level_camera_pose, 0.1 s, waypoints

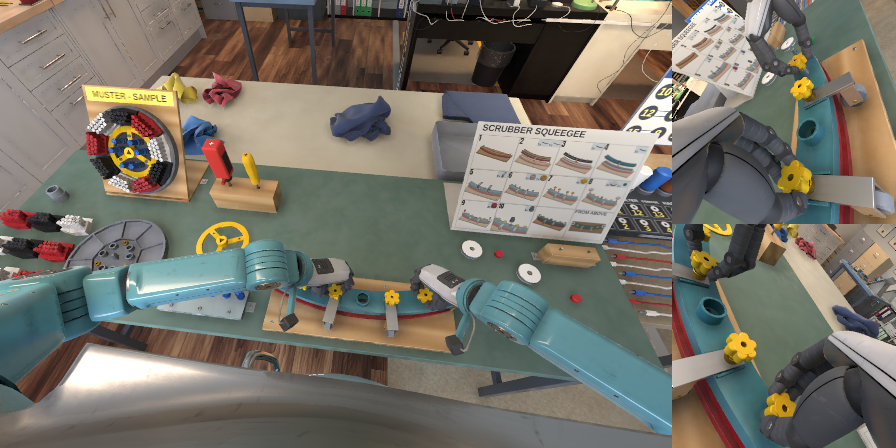R 195 592 220, -2 100 3, -43 -3 90, 19, tips 15 32 123, 24 63 124, 6 67 125. L -6 592 237, 2 100 3, -90 3 -43, 18, tips 15 -32 123, 25 -68 125, 6 -62 123. Base. Camera 682, 0 82 58, 100 0 0
R549648305498600503457497590019t500500500i500500500m500500500 L498648309502600503410503457018t500500500i500500500m500500500 B500500500

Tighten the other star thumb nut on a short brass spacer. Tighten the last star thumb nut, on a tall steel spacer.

R549648305500600504498496600004t502520493i499493498m499484494 L499648309503600500400503496003t503480493i497516495m500506497
